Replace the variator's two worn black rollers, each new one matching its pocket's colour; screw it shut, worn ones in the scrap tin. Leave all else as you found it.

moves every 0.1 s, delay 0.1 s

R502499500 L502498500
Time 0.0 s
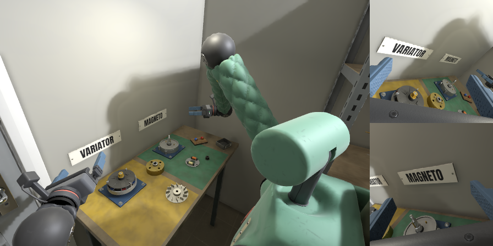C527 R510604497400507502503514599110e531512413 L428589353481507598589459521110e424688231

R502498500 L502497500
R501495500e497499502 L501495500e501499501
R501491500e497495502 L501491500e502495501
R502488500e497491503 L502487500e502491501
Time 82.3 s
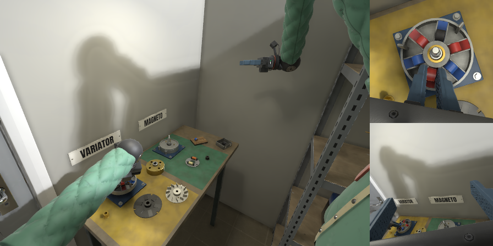C527 R570528474402507516517514598110e580437387 L439640387469590530589516544014e431584247

L501505500
L502503500
L502502500
hold
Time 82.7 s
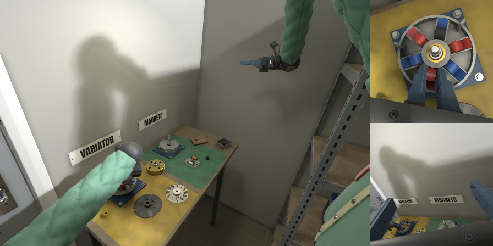C527 R570528474402507516517514598110e580437387 L439643387469590530589516544014e431586247

L502500500
L503499501
L504500501
L503500501501500499500
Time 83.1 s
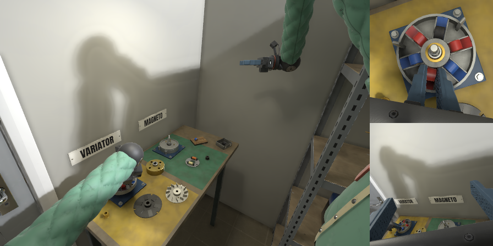C527 R570528474402507516517514598110e580437387 L439644387469590530589516544014e431586247

L503500500502500496500
L502501500503500493500
L502502500504500492500
L501502500504500492500
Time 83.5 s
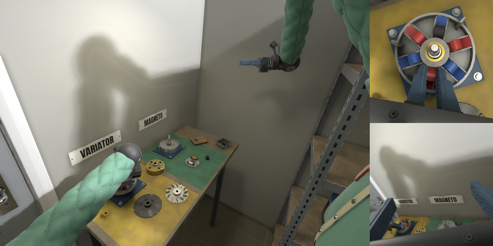C527 R570528474402507516517514598110e580437387 L439644387473591532589511544014e432586246

L501502500503500494500
L501501500502500496500
L501500500
hold
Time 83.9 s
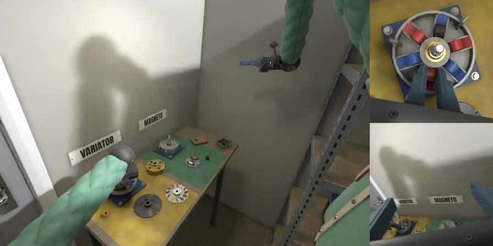C527 R571528474402507516517514598110e580437387 L439646387481591536590501544014e432587242

hold
L501500500500500500510
L501500500500500500508
hold
hold
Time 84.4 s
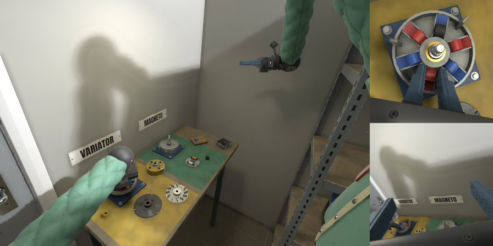C527 R570528474402507516517514598110e580437387 L439646387482591536590500544025e432587242

L502493500
L502486500
L500477501
L499469504
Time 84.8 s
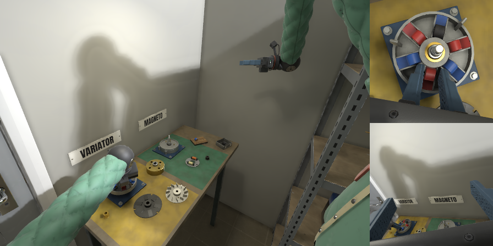C527 R570528474402507516517514598110e580437387 L439643387482591536590500544022e432586242

L496468511
L492475520
L488488527
L487501530
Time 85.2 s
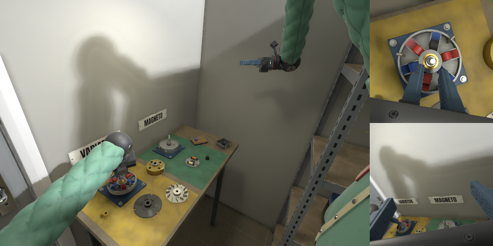C527 R571528474402507516517514598110e580437387 L437633391482591537590500544022e430583246

L490513525
L495521515
L499523506
L500519501
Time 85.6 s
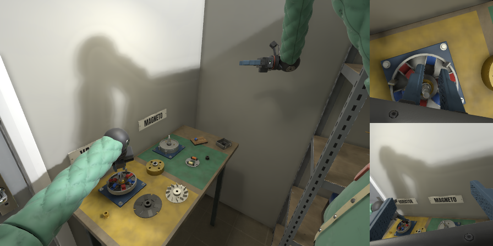C527 R570529475402507516517514598110e580437386 L432638401482592536590500544022e431585255

L501514499
L501511500
L502506501
hold
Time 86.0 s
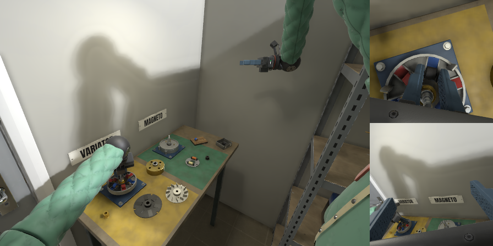C527 R570528474402507516517514598110e580437386 L432645402482591536590500544022e432588256

hold
L501498499
hold
hold
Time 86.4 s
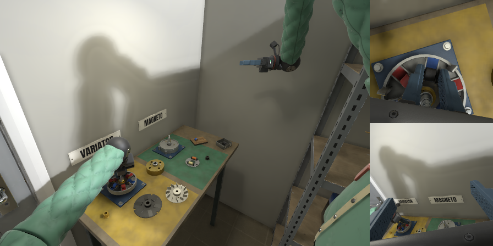C527 R570528475402507516517514598110e580437386 L432646402482591536590500544022e432589256

L502498500500500500478
hold
hold
hold
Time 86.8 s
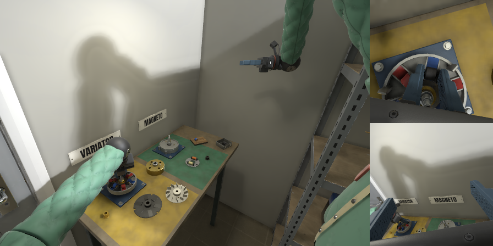C527 R570528474402507516517514598110e580437386 L432646402482591536590500544015e432589256

L501497500
L501491500
L502483500
L504473502e497490508
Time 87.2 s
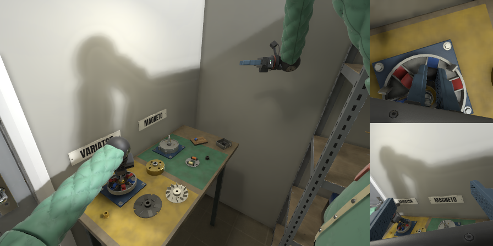C527 R570528474402507516517514598110e580437386 L432644402482591536590500544014e432588256

L509468504e496487510
L519467510
L531471517
L543477524500499500500
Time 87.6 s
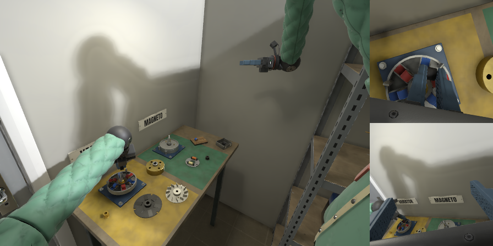C527 R570528474402507516517514598110e580437386 L435633404482591537590500544014e430583258

L551483528501498501500
L556490531501498501500
L557495532501498501500
L557499532501498500500
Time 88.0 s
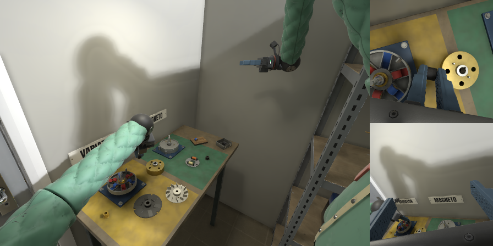C527 R570529475402507516517514598110e580437386 L454626415481591537589500546014e432584273

L556500531501498500500
L557501531501498500500
L557501531501498501500
L557501531501498501500
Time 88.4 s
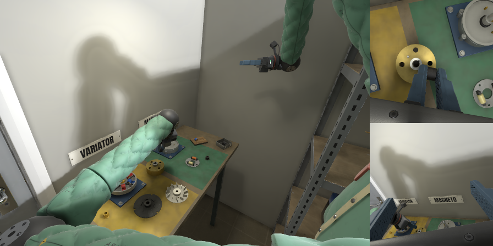C527 R571528475402507516517514598110e580437386 L477627429479590537587500549014e438588293

L555501530501498501500
L557502531501498500500
L556501530501498500500
L555501530501498501500
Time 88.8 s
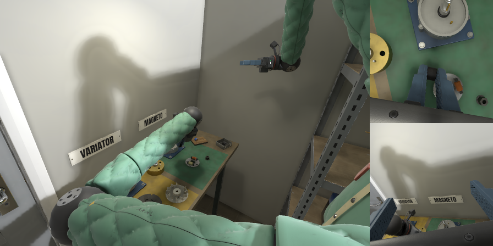C527 R571529475402507516517514598110e580437386 L501628443477590538586500552014e449591315

L557501530501498501500
L555501530501498500500
L554501530501498500500
L555501529501498500500
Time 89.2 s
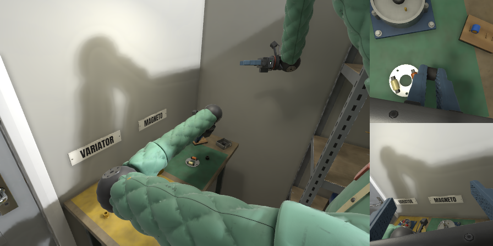C527 R571529475402507516517514598110e580437386 L524629456475589537584500554014e463593335

L554501529501498501500
L555501530502498501500
L554502529502498500500
L549505526501498500500
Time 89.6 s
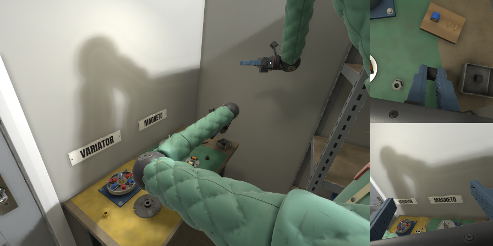C527 R571529475402507516517514598110e579437386 L546631470473589537582501557014e481593352

L545508523501499500500
L537511519501499500500
L528512515
L519511510
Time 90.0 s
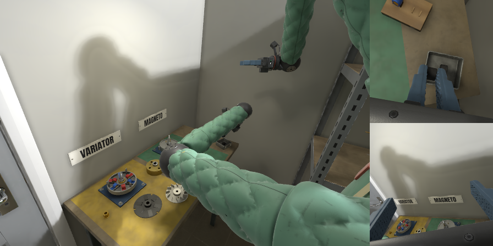C527 R571529475402507516517514598110e579437385 L565635480472588538581500559014e499594364

L513508505
L507504502
hold
hold
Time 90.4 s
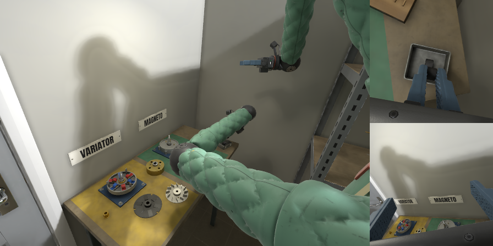C527 R571529475402507516517514598110e579437385 L571639484472588538581500559014e505595367

L500498498
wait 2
L499498498
L498498497
hold
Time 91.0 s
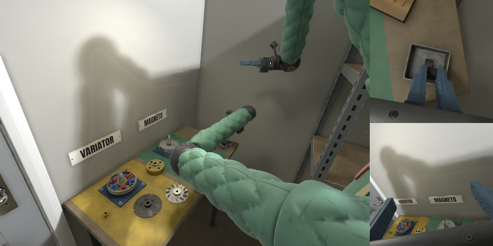C527 R571529475402507516517514598110e579437385 L571639484472588538581500559014e505595367

hold
hold
L500505495
L499512492
L499520492
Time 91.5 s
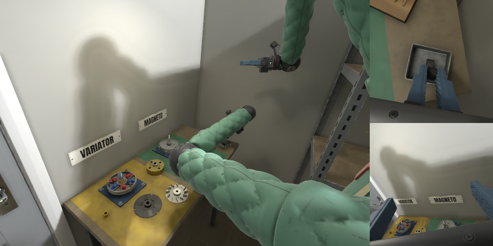C527 R571529475402507516517514598110e579437385 L571640483472588538581500559014e505596366

L499521495
L500521496
L500516498
L500510499
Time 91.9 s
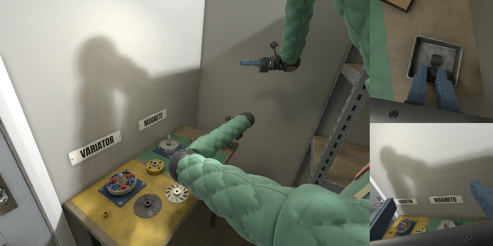C527 R571529475402507516517514598110e579437385 L570649481472588538581500559014e504600364

L500506499
L500503498
hold
hold
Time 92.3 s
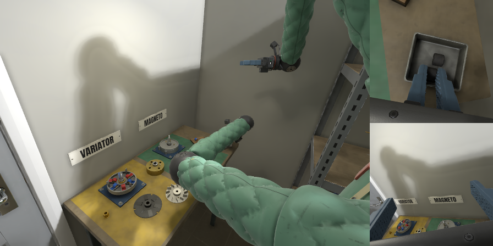C527 R571529475402507516517514598110e579437385 L570653481472588538581500559014e505602363

hold
L501498499500500500516
hold
hold
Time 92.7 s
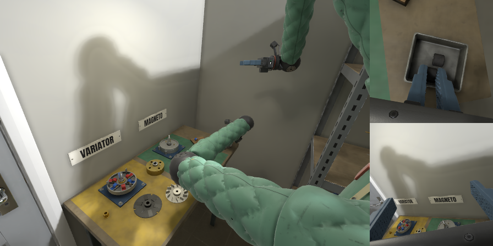C527 R571529475402507516517514598110e579437385 L570653481472588538581500559023e505602363

hold
hold
hold
L500495498
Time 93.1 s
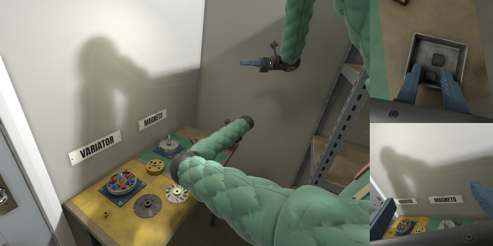C527 R571529475402507516517514598110e579437385 L570653481472588538581500559030e505602363

L500488498
L499479499501499499500
L497470499501498498500
L490468500500493493500
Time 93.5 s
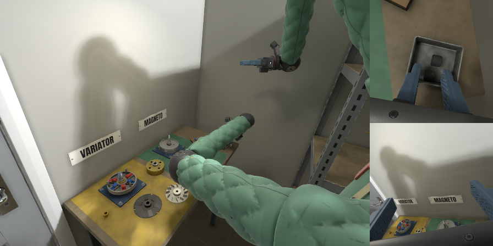C527 R571529475402507516517514598110e579437385 L570647481473588538580499560030e504600364

L482471502500487486500
L473478503501481480500
L466483504500477476500
L462488505499476475500
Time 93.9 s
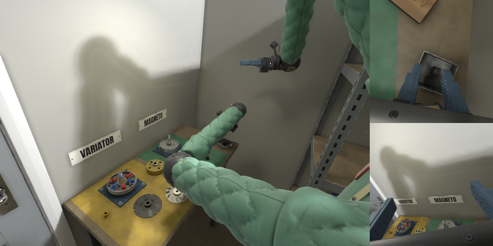C527 R571529475402507516517514598110e579437385 L562637483485593535564482575030e500601361

L460492506497474475500
L461495506495474475500
L460496505493474475500
L459498505492474476500
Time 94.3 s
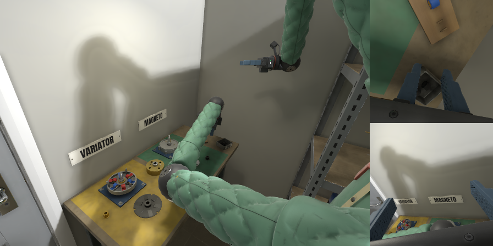C527 R571529475402507516517514598110e579437386 L545634485509596528523470593030e497608355

L459499505491474477500
L462501505489476478500
L466503504489478481500
L470505504490482484500
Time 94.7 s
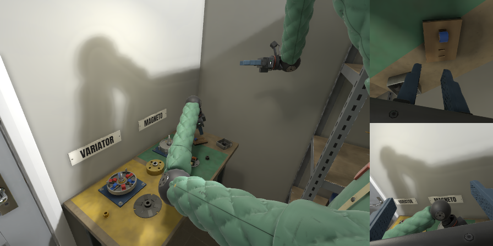C527 R571529475402507516517514598110e579437386 L528635488531592522480484597030e497612353

L475508503492486488500
L479509502494490491500
L485509501496494496500
L490506500
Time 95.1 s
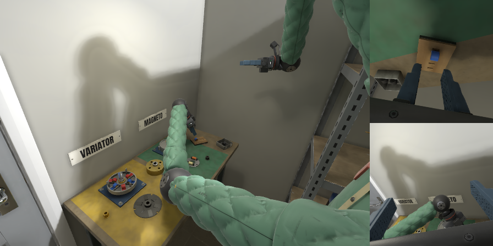C527 R571529475402507516517514598110e579437386 L518640490543588518461500592030e499611354

L496501499500500500500
hold
hold
L500498499
L504499501
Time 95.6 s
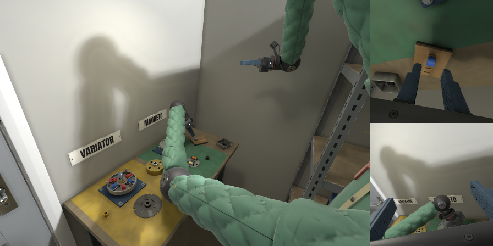C527 R571529475402507516517514598110e579437385 L517641490543588518460500592030e498611354

L511500504
L517505505500501500500
L518512505
L512518503
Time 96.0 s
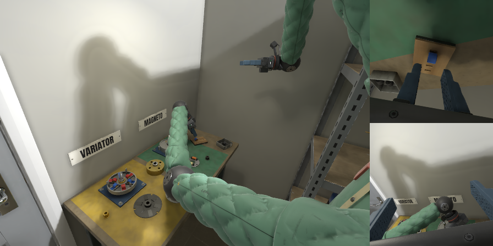C527 R571529475402507516517514598110e579437386 L522643492543588518461500592030e501611356

L505519501
L501515499
L500511498
L501506498
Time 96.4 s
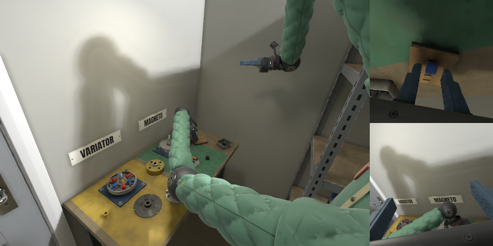C527 R571529475402507516517514598110e579437385 L523651493543588518461500592030e504613356

hold
hold
hold
hold
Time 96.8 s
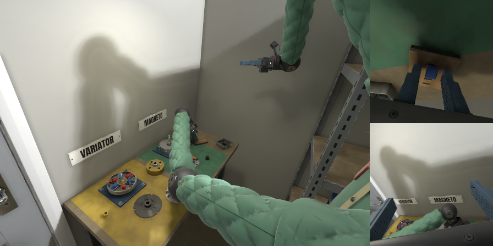C527 R571529475402507516517514598110e579437385 L524652493543588518461500592030e505613356

L500490498
L499482498
L495477497
L490479495
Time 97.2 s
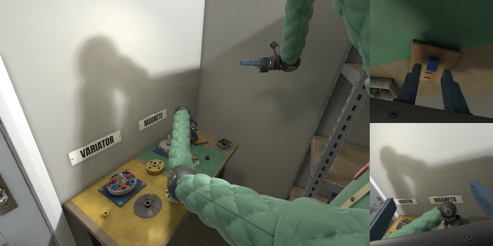C527 R571529475402507516517514598110e579437385 L523648493543588518461500592030e504613356

L487484493
L487491492
L490496494
hold
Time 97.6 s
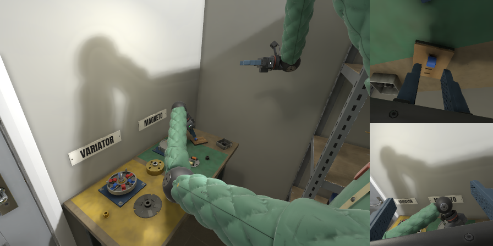C527 R571529475402507516517514598110e579437385 L518643490543588518461500592030e501612355

hold
hold
hold
L506500501
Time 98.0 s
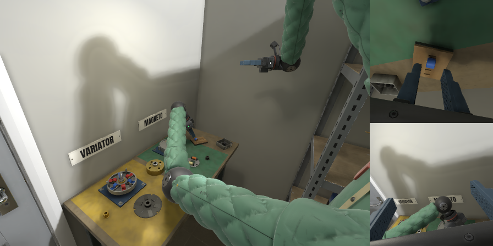C527 R571529475402507516517514598110e580437386 L518643490543588518461500592030e500612355

L511503503
L513508503501499500500
L509512502
L504514500
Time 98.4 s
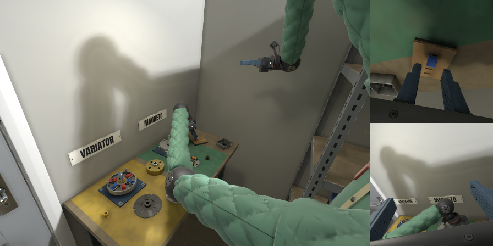C527 R571529475402507516517514598110e579437386 L522646492543588519460500592030e503613356

L501513499
L500510498
L500506498
hold
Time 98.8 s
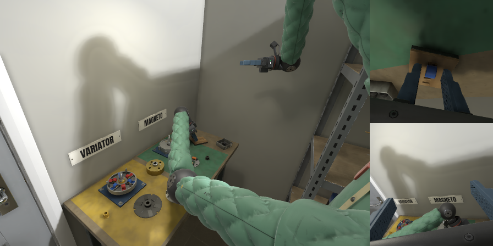C527 R571529475402507516517514598110e579437385 L523651492543588519460500592030e504614355

hold
hold
hold
L500498499500500500470
hold
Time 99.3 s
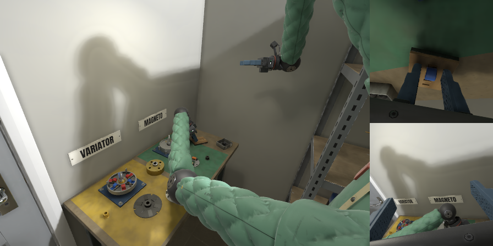C527 R571529475402507516517514598110e579437386 L523652492543588519460500592030e504614355

hold
hold
L501497498
L500490498
L499481497
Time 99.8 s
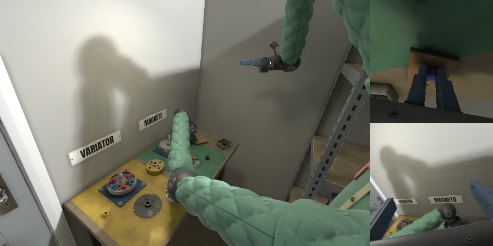C527 R571529475402507516517514598110e579437385 L523652492543588519460500592014e504614355

L496469494501502501500
L491463490503504503500
L480461480505509507500
L470462470507514511500
